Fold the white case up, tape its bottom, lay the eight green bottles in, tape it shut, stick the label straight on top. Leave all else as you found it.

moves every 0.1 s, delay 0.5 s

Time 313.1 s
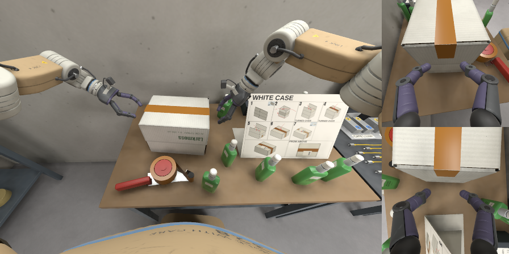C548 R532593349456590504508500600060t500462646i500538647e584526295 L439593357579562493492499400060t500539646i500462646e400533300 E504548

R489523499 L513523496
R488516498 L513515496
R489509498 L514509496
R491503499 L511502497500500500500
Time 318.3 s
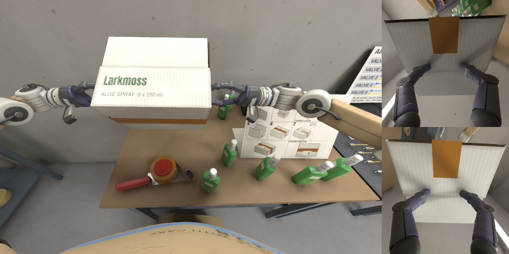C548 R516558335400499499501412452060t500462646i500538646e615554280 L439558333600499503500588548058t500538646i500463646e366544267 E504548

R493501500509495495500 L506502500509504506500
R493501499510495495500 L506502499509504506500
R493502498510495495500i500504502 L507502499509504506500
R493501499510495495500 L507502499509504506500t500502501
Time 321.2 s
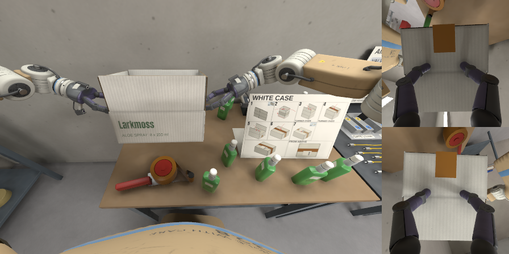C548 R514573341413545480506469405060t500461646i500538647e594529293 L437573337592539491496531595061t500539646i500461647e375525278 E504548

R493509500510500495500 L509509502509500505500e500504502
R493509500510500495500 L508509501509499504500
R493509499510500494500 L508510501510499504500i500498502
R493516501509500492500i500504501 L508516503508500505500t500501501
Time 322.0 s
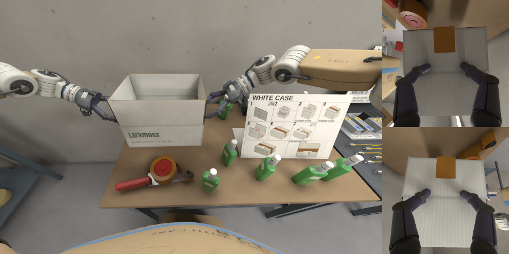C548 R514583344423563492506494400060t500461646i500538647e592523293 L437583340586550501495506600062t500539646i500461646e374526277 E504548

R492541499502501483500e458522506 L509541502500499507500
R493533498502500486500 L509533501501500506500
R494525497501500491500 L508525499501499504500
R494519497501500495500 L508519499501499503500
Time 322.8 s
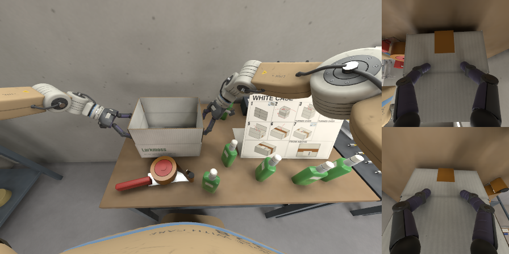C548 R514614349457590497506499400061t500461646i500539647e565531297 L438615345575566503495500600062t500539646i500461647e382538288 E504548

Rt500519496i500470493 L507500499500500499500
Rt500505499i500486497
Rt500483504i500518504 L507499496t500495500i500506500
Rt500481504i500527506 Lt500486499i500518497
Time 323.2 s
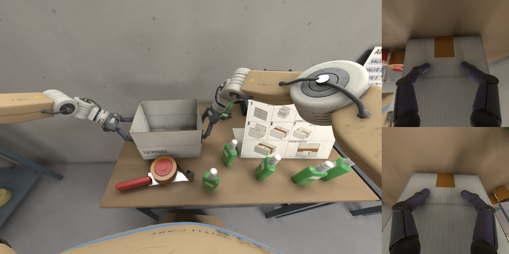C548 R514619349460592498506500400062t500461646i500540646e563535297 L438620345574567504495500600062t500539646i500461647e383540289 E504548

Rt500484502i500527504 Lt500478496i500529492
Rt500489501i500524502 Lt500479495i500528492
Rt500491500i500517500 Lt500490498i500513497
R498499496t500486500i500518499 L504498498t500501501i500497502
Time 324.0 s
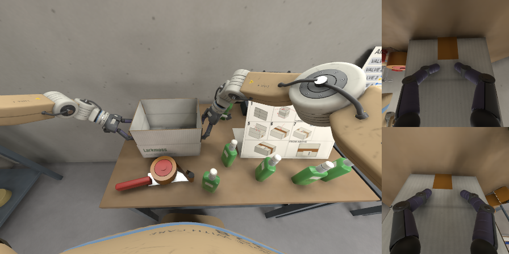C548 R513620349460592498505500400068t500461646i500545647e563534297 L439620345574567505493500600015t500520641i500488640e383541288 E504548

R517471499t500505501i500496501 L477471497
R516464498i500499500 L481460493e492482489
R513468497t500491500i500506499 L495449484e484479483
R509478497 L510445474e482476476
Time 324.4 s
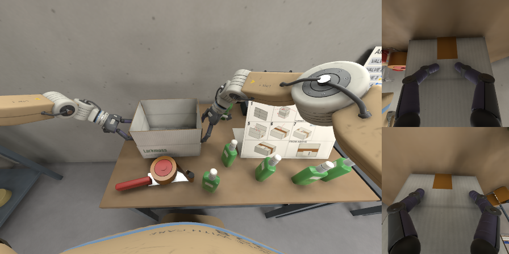C548 R515619349460591498506500400098t500445645i500560645e566533297 L436619345575566504494500600049t500536646i500470646e382540288 E504548

R508481497i500499500 L520444469499500502500e482477474
R508483496499500499500 L526448467498498504500e486482476
R508482497 L534451467498497505500e492483482
R508483497 L540458468498497506500
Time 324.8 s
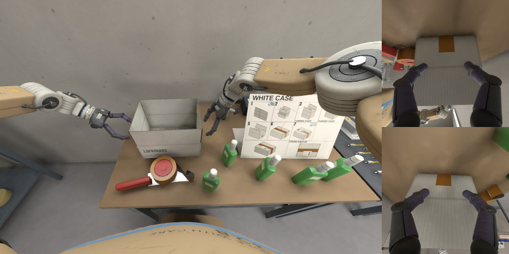C548 R521608349459591498505501400078t500453646i500548647e572524296 L428607343575566505494499600077t500547646i500454647e376532281 E504548

R508482498 L547464469498496507500
R509482498500500499500 L553471471498495507500
R509482497 L558479474498496507500
R509483497 L560487477499496507500e531472528
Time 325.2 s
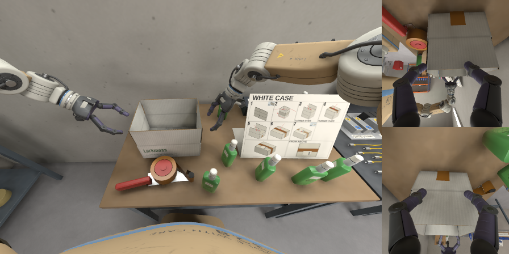C548 R524600349460592498505500400078t500453646i500547647e574519295 L436585331572569507491500600077t500547646i500454647e369524270 E504548

R509482497 L563494480499495506500e542470533
R510483497 L563499483499495506500e551472535
R510483497 L564505486499496506500e561476536
R510483497 L564510490499496505500e569481533
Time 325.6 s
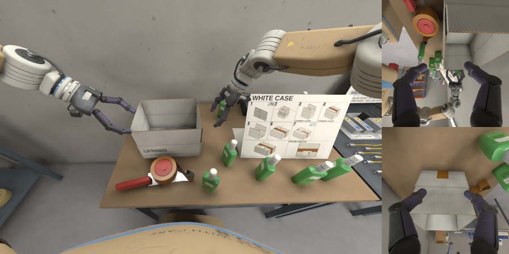C548 R527594349461592498505500400078t500453646i500547647e575514294 L455572320564576510484501599077t500547646i500454647e373516273 E504548

R511483497 L564514494499495505500
R511483498 L563517496499495505500
R512485498 L561521500499496504500
R511485498500500501500 L559523504500497503500
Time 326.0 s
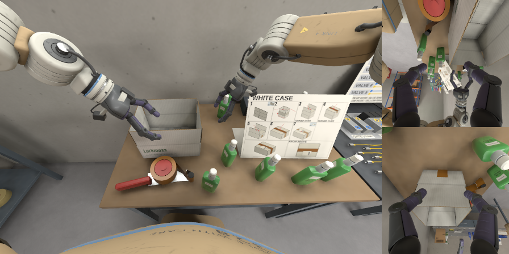C548 R530587348461592498505500400078t500453646i500547647e578510292 L481571312555583512478500597077t500547646i500453647e394504287 E504548

R511485498 L557526507e564518507
R511486498 L552526509e555521503
R509488498 L541522510
R506491498500500501500 L529516509
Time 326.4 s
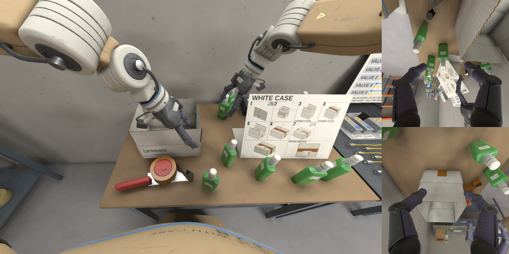C548 R534580348461592498505500400078t500453646i500547647e579506290 L507578310547587514472500596077t500547646i500453647e425501297 E504548

L513508506
hold
L498499500
hold
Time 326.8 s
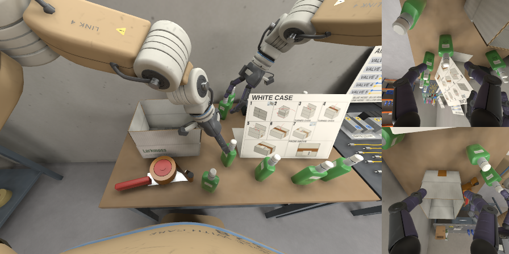C548 R539574348460592498505500400078t500453646i500547647e581503288 L530589313544589514470500595077t500547646i500454647e448508298 E504548

hold
hold
R499499499 L498499500
R498499499 L497499500
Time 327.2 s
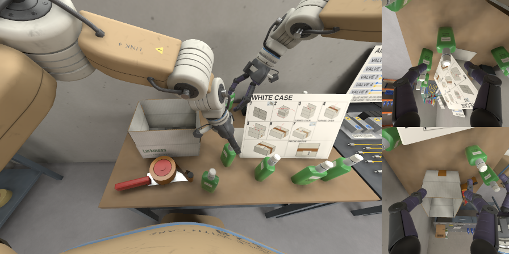C548 R540573348459591498505500400078t500453646i500547647e582503288 L535592316545588514470500595077t500547646i500454647e452511298 E504548

hold
hold
hold
L501508500
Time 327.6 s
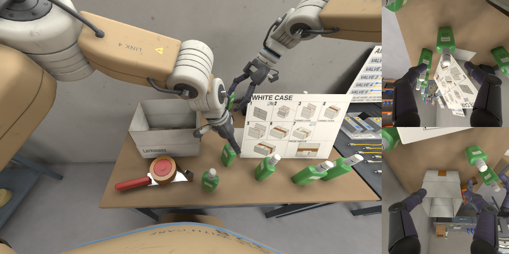C548 R540573348459591498505500400078t500453646i500547647e582503288 L535592316545588515470500595077t500547646i500453647e452511298 E504548

L504519501
L508528502
L510531502
L509530502
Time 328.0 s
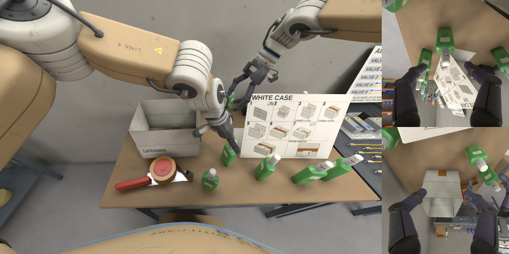C548 R540573348459591498505500400078t500453646i500547647e582503288 L535592316545588515470500595077t500547646i500454647e452511298 E504548

L507528501
L506522500
L504517501
L502510501
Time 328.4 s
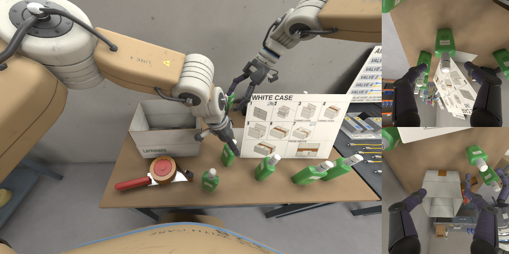C548 R540573348459591498505500400078t500453646i500547647e581503288 L538601317545588514470500595077t500547646i500454647e456519300 E504548

L500505499
L500501499
hold
hold
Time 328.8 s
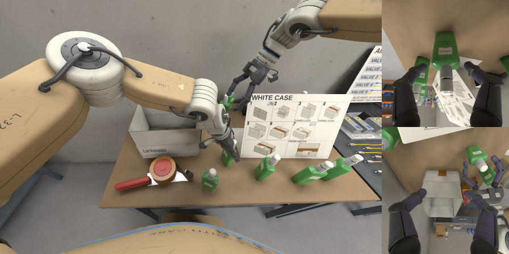C548 R540573348459591498505500400078t500453646i500547647e581503288 L541613318545588514470500595077t500547646i500453647e460527300 E504548

hold
hold
Lt500495500i500505500
hold
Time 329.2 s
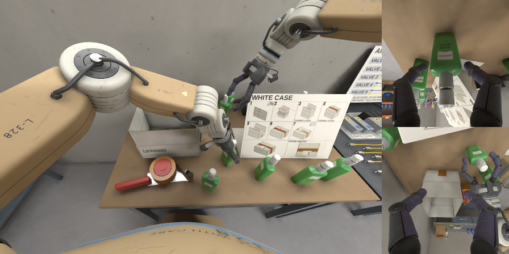C548 R540573348459591498505500400078t500453646i500547647e581503288 L542615318545588515470500595077t500547646i500454647e461528300 E504548

Lt500495500i500505500
Lt500496500i500505500
Lt500496500i500505500
Lt500495500i500505500
Lt500495500i500505500
Lt500495500i500505500
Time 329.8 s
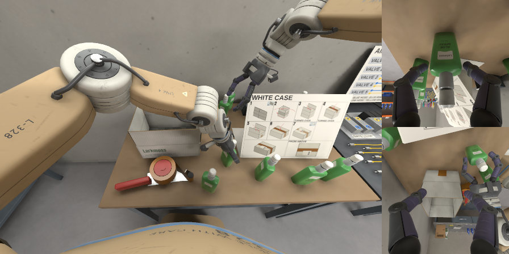C548 R540573348459591498505500400078t500453646i500547647e581503288 L542615318545588515470500595070t500543646i500457647e461528300 E504548

Lt500501500i500501500
Lt500492498i500512498
Lt500483496i500524494
Lt500476494i500533490
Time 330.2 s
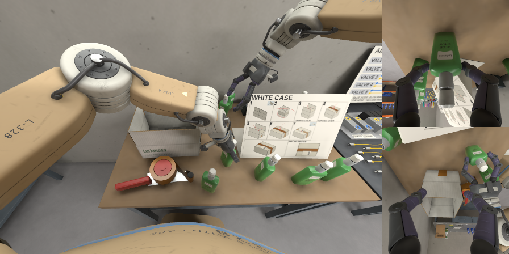C548 R540573348459591498505500400078t500453646i500547647e581503288 L542615318545588515470500595059t500538646i500463647e461528300 E504548

L498498499
L498493498t500476494i500534489e501495499
L499487498e501490498
L499478499
L499470499
L498461500
L497455498500502501500
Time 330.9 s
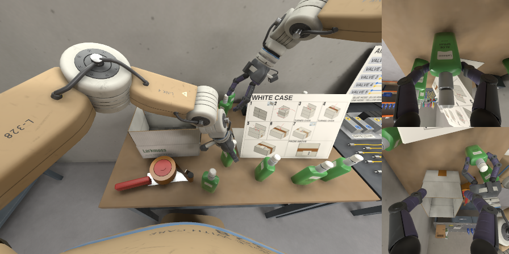C548 R540573348459591498505500400078t500453646i500547647e581503288 L542615318545588515470500595054t500536646i500465646e461527299 E504548

L489452491502510503500
L480453483504518506500
L474455483506523508500
L473457485506524509500e487462484
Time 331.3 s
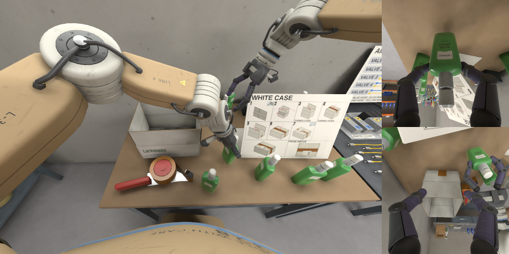C548 R540573348459591498505500400078t500453646i500547647e581503288 L542604318545588515470499595054t500535646i500465646e460520298 E504548

L474458489506524510500
L473460492505524510500
L472463496505524509500
L472466500505524509500
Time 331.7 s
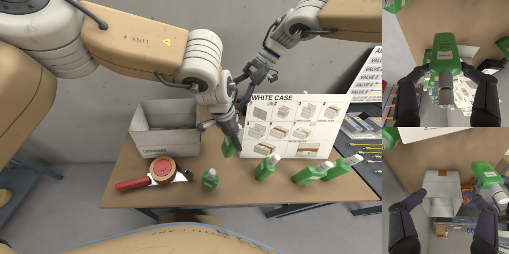C548 R540573348459591498505500400078t500453646i500547647e581503288 L535585313541591511491493599054t500535646i500465646e453505295 E504548

L471469504505524509500
L469472507506524509500
L467475510506524509500
L465478513506524509500
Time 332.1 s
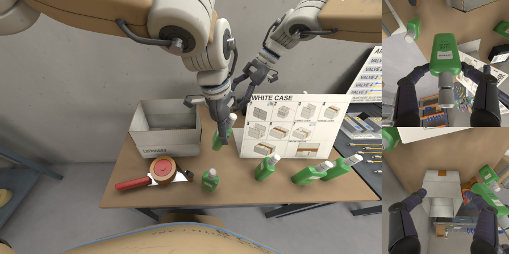C548 R540573348459591498505500400078t500453646i500547647e581503288 L524569310532595506526485595054t500535646i500465646e448491287 E504548

L463483516506524509500
L461488519506524509500
L459492523506523509500
L456496526506523509500e495499499
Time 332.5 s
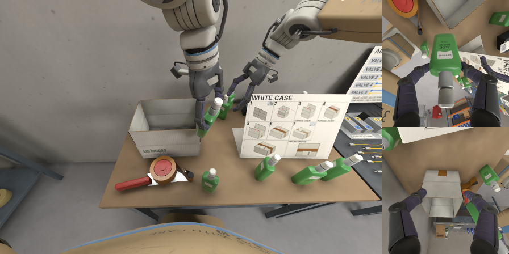C548 R540573348459591498505500400078t500453646i500547647e582503288 L511557313521598505559483579054t500535646i500465646e445483279 E504548

L453501527506522508500e491503507
L453507528506521508500e488507512
R499498498 L453511529506520508500e487510516
L456512527505518508500e486512518
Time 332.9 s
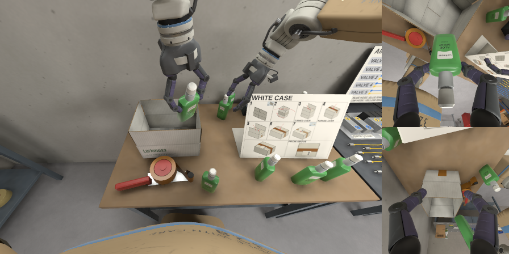C548 R540573348459591498505500400078t500453646i500547647e582503288 L495552322511599507584487553054t500535646i500465646e443478274 E504548

L464511522504515506500e487512517
L472510517503511505500e489512515
L484506508
L495501501
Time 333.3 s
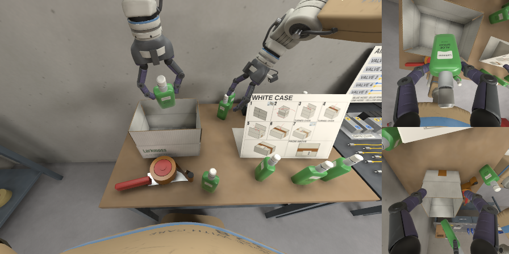C548 R540573348459591498505500400078t500453646i500547647e582503288 L476555334503599513597494523054t500535646i500465646e436480278 E504548

L500498498501500500500
L501498498
hold
hold
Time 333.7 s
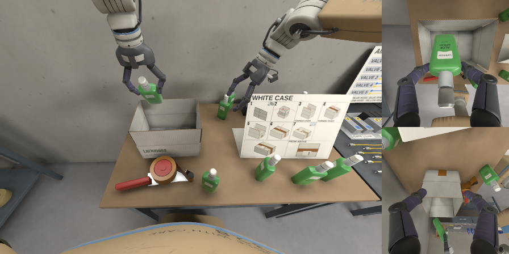C548 R540573348459591498505500400078t500453646i500547647e582503287 L464560342499599516600499507054t500535646i500465646e431484283 E504548

hold
hold
L500499497
hold
L500498498
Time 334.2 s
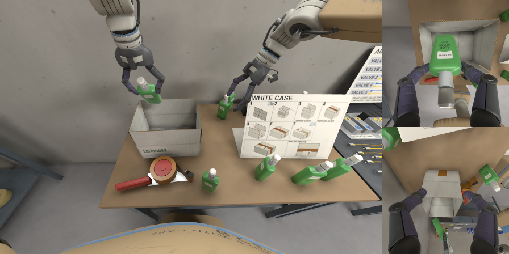C548 R540573348459591498505500400078t500453646i500547647e582503288 L464560342499599517600499507054t500535646i500465646e431484283 E504548

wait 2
L499512501t500479495i500531491e498511511
L497527503500501500500t500480495i500529492e494519518
L495540504t500482496i500527493e491524522
L494546504i500526493e489529524
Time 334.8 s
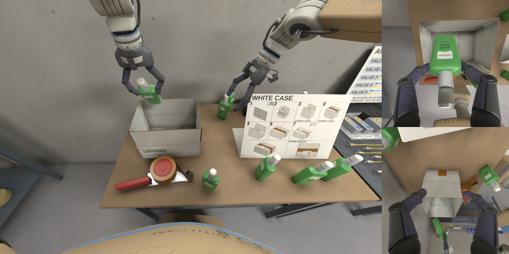C548 R540573348459591498505500400078t500453646i500547647e582503288 L464560342499599517600499507054t500535646i500465646e431484283 E504548

L494549503501500500500t500483497i500525494e491531524
L494551504
L496549505t500484497i500524494
L497547505e498535519
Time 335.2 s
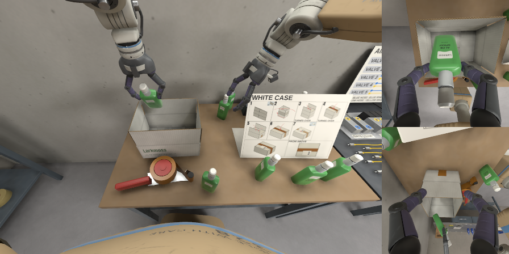C548 R540573348459591498505500400078t500453646i500547647e582503288 L463570343499599516600500506054t500536646i500465646e428489288 E504548

L498544505e500535517
L499538505i500523494
L499531505
L499525505e503526509
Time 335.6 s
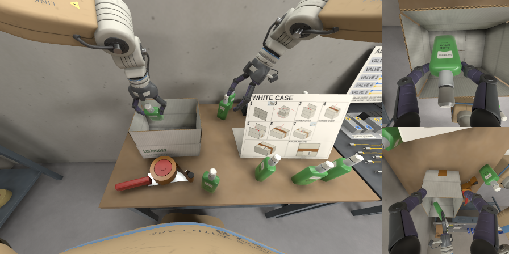C548 R540573348459591498505500400078t500453646i500547647e582503287 L461592346499599517600500506054t500536646i500465646e425502297 E504548

L500518505e503522507
L500513503
L500511494
L501512484
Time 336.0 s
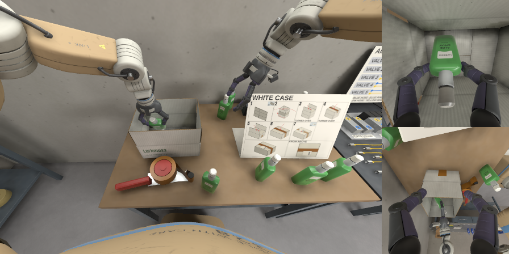C548 R540573348459591498505500400078t500453646i500547647e582503287 L460609349499599517600500506054t500536646i500465646e425514302 E504548

L501514483
L500517488
L500520494
L500522496
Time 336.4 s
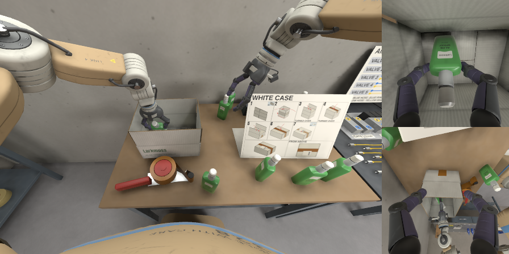C548 R540573348459591498505500400078t500453646i500547647e582503287 L460616350499599517600500506054t500536646i500465646e425521304 E504548

L500523495
L500522494
L500516494
L500509496
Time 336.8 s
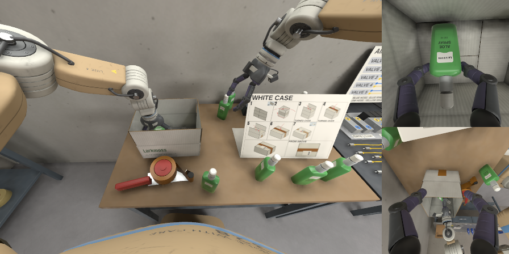C548 R540573348459591498505500400078t500453646i500547647e582503288 L460624345499598517600500506054t500536646i500465646e424525305 E504548

L500503498
hold
hold
hold
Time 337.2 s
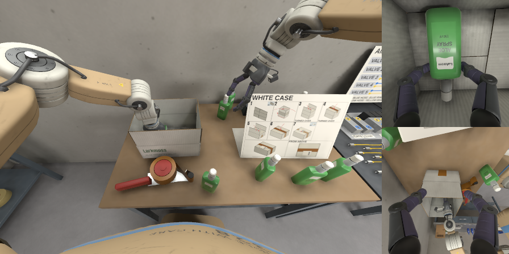C548 R540573348459591498505500400078t500453646i500547647e582503287 L460633343499598517600500506054t500536646i500465646e425531306 E504548

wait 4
Lt500492499i500512498
Lt500499500i500501500
Lt500502500i500498500
Lt500504500i500496500
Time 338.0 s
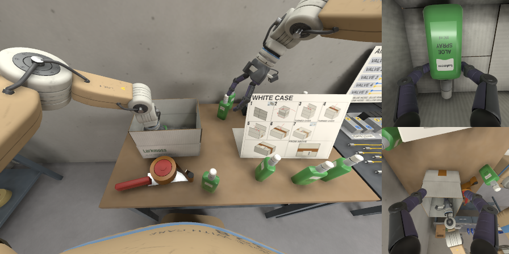C548 R540573348459591498505500400078t500453646i500547647e582503287 L461634343499598517600500506057t500537646i500464647e425532306 E504548

Lt500507500i500493500
L499498498
Lt500503500i500496500
hold
L500498499
hold
L500495499
L500490499
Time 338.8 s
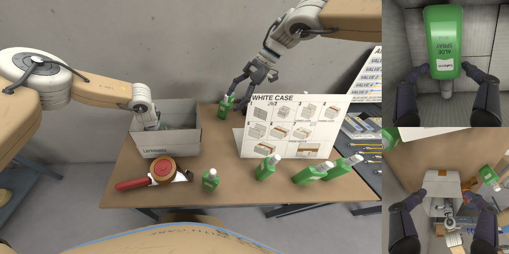C548 R540573348459591498505500400078t500453646i500547647e582503287 L460634343499598517600500506070t500544646i500458647e425532306 E504548

L501481500
L502470501
L504459503
L506451504
L507446504
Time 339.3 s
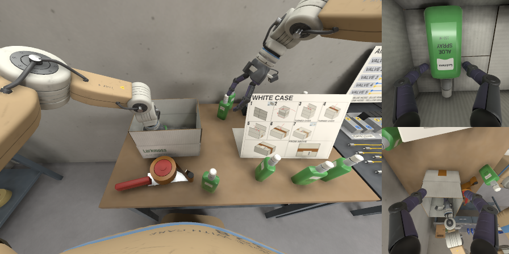C548 R540573348459591498505500400078t500453646i500547647e582503287 L460632343499598517600500506070t500544646i500457647e424530306 E504548

L507446503
L508445504
L507446504
L507445504
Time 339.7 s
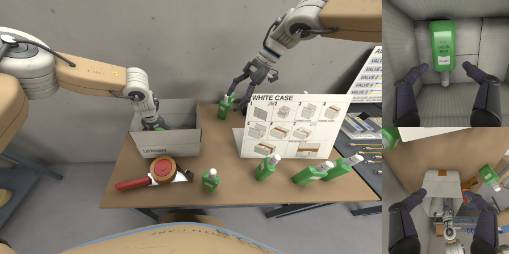C548 R540573348459591498505500400078t500453646i500547647e582503287 L462617345500598518600499506070t500544646i500457647e424521304 E504548

L507446503
L506458502
L503478501
hold
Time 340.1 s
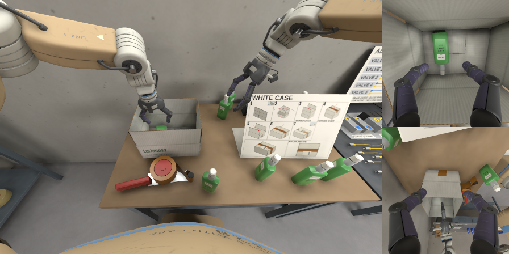C548 R540573348459591498505500400078t500453646i500547647e582503288 L465594347500598518600499506070t500544646i500457647e426508300 E504548

hold
L499500498
B498498495
B493491481
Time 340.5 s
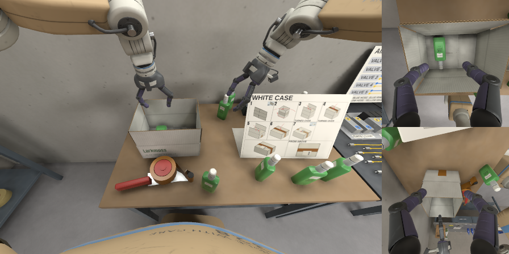C548 R540573348459591498505500400078t500453646i500547647e582503288 L467578349500598517600499506070t500544646i500457647e431500296 E504548

B486483463
B480478450
B478475445
B480476448
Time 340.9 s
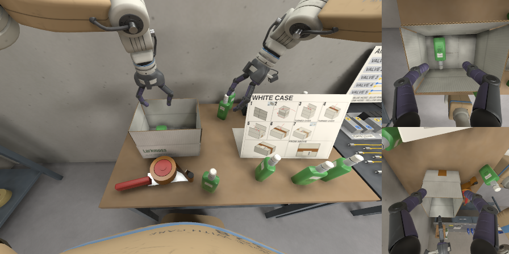C548 R540573348459591497505500400078t500453646i500547647e582503287 L468578349500599517600499506070t500544646i500457647e432500296 E504548

B485483461
B492491479
B503497490
B513500488
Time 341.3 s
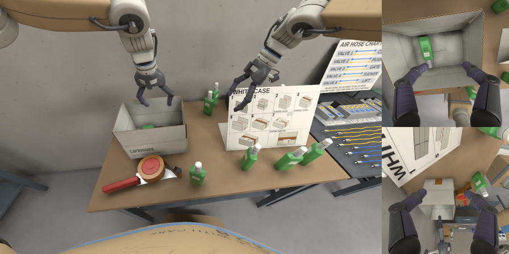C548 R541573347459591498505500400078t500453646i500547647e582503287 L468578348499598517600500506070t500544646i500457647e431500296 E504548

B519502482
R503500499500500500500 B520502482
R502498497 B514501488
hold
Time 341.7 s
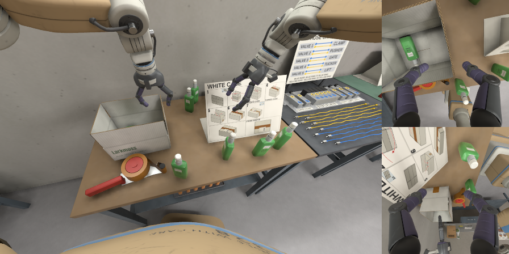C548 R539573349459591498505500400078t500453646i500547647e580504289 L467578350499598517600500506070t500544646i500457647e430500298 E504548

hold
hold
hold
hold
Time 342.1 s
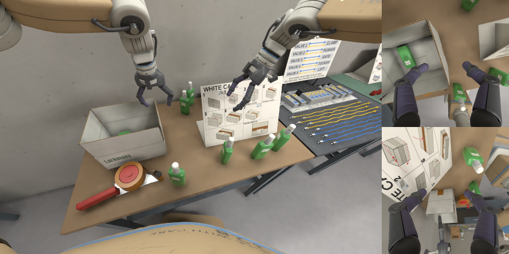C548 R540573348459591497505499400078t500453646i500547647e581503286 L467578349499599517600500506070t500544646i500457647e431500295 E504548

hold
hold
hold
L505498486498502500500t500504500i500496500
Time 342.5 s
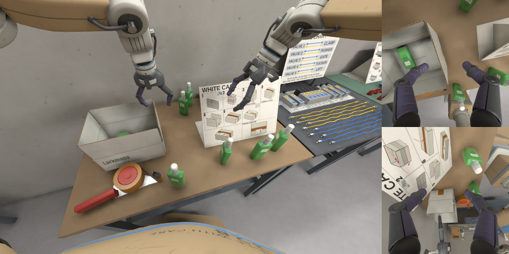C548 R540573348459591498505500400078t500453646i500547647e582503288 L467578349499598517600500506070t500544646i500457647e431500297 E504548

L510499475495504500500
L515500462491506501500e508493495
L518502453488507501500e511492495
L519505447487508501500
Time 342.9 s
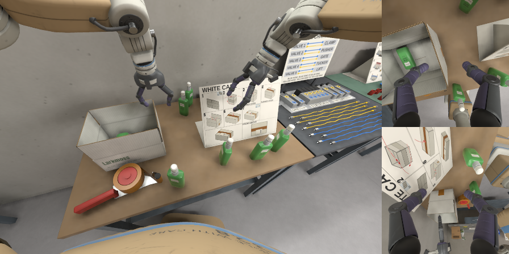C548 R540573348459591498505500400078t500453646i500547647e582503287 L467578349499598517600500506070t500544646i500457647e431500296 E504548

L518508446487508501500
L517512448488508501500
L517514449488507501500
L518518448488507501500
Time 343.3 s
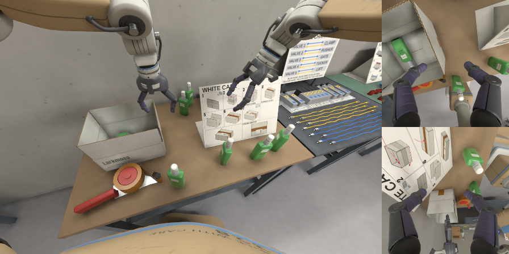C548 R540573348459591498505500400078t500453646i500547647e582503287 L473579335499600506600501498078t500547646i500453647e433497294 E504548

L518520453488507501500
L516519461491506500500
L512515472494504500500
L506509484
